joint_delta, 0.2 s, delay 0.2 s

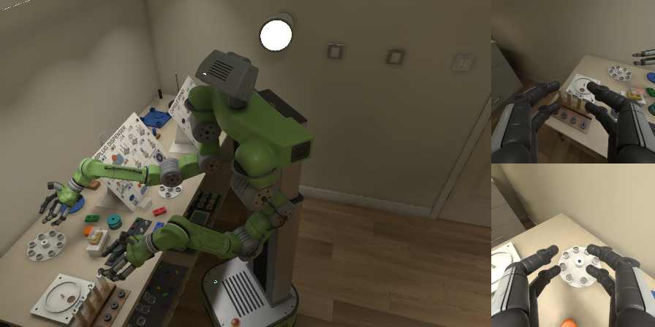R joints 14 -1 64 50 40 -72 89, 731 -278 162, 82 11 -57, 12 -99 -1, 42, tips 18 -29 147, 18 29 147, -18 29 146, -18 -29 147. L joints 2 -32 66 106 47 -94 105, 551 135 263, 84 -29 -45, -32 -95 0, 40, tips 18 28 147, 18 -28 147, -18 -28 147, -18 28 147. Torso joints 644. Base. Camera 443 852 1150, -35 -68 -64, -89 46 -1

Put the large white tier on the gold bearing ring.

R463651356372361642541501m500500500r500500500 L500500500501501500500500t500500500i500499500m500499500r500501500 B500500500
